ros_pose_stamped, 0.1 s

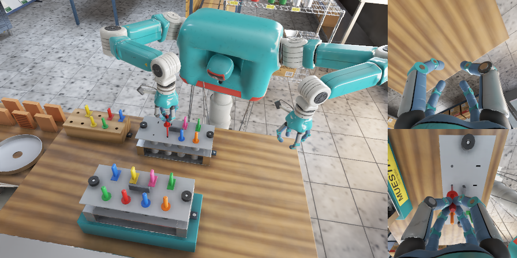R 464 -96 202, -1 -2 -100, -84 54 0, 7, tips 0 -10 122, 10 0 122, 0 10 122, -10 0 122. L 369 340 183, 0 0 -100, -95 -33 0, 43, tips 0 28 123, 28 0 123, 0 -28 123, -29 0 123. Camera 1059 209 810, -67 -23 -70, -36 93 5
right_pose: {position: {x: 0.4636, y: -0.0965, z: 0.2020}, orientation: {x: 0.482, y: -0.876, z: 0.005, w: 0.010}}
right_gripper: {position: 0.0066}
right_thumb: {thumb_x: 0.0000, thumb_y: -0.0096, thumb_z: 0.1220}
right_index: {index_x: 0.0103, index_y: 0.0000, index_z: 0.1220}
right_middle: {middle_x: 0.0000, middle_y: 0.0104, middle_z: 0.1220}
right_ring: {ring_x: -0.0097, ring_y: 0.0000, ring_z: 0.1216}
left_pose: {position: {x: 0.3695, y: 0.3396, z: 0.1829}, orientation: {x: -0.814, y: 0.581, z: 0.001, w: 0.000}}
left_gripper: {position: 0.0432}
left_thumb: {thumb_x: 0.0000, thumb_y: 0.0282, thumb_z: 0.1228}
left_index: {index_x: 0.0282, index_y: 0.0000, index_z: 0.1228}
left_middle: {middle_x: 0.0000, middle_y: -0.0285, middle_z: 0.1229}
left_ring: {ring_x: -0.0290, ring_y: 0.0000, ring_z: 0.1229}

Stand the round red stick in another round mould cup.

right_pose: {position: {x: 0.4637, y: -0.0959, z: 0.1966}, orientation: {x: 0.482, y: -0.876, z: 0.005, w: 0.010}}
right_gripper: {position: 0.0000}
right_thumb: {thumb_x: 0.0000, thumb_y: 0.0003, thumb_z: 0.1163}
right_index: {index_x: -0.0056, index_y: 0.0000, index_z: 0.1121}
right_middle: {middle_x: 0.0000, middle_y: -0.0065, middle_z: 0.1120}
right_ring: {ring_x: 0.0045, ring_y: 0.0000, ring_z: 0.1133}
left_pose: {position: {x: 0.3693, y: 0.3395, z: 0.1830}, orientation: {x: -0.814, y: 0.581, z: 0.001, w: 0.000}}
left_gripper: {position: 0.0435}
left_thumb: {thumb_x: 0.0000, thumb_y: 0.0283, thumb_z: 0.1229}
left_index: {index_x: 0.0283, index_y: 0.0000, index_z: 0.1228}
left_middle: {middle_x: 0.0000, middle_y: -0.0287, middle_z: 0.1229}
left_ring: {ring_x: -0.0291, ring_y: 0.0000, ring_z: 0.1228}
